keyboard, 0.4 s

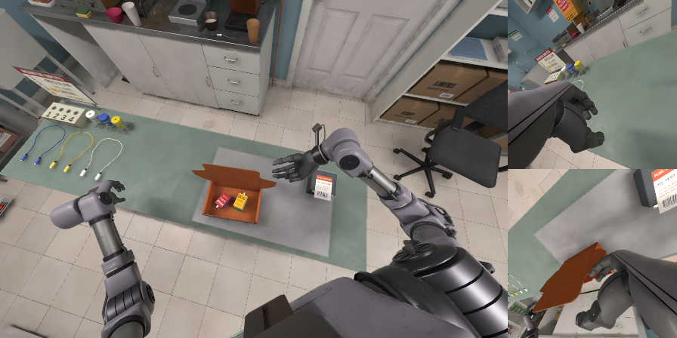R 77 552 217, -98 11 -18, 12 99 -7, 68, tips 15 5 124, 24 88 125, 5 88 125, -11 40 66, -27 38 59. L -565 712 161, 0 100 0, 41 0 -91, 32, tips 15 -23 124, 23 -71 125, 5 -70 125, -11 -40 66, -27 -38 60. Base. Camera 869, 0 93 36, 100 0 0

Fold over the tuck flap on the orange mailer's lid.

R> a6 f2 s13 k4 e2 j2 L> d38 f3 s2 i3 e12 j3
